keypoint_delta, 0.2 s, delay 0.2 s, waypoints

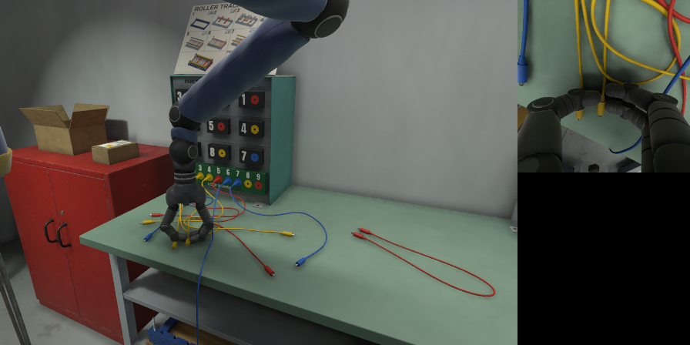R -201 461 771, 2 99 -10, 98 1 20, 5, tips 0 -15 159, 15 11 159, -15 12 161. Base. Camera 464, 0 31 95, 100 -1 0

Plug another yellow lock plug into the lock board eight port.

R500501500505499501497499499t500499500i500493501m500501500 B500500500
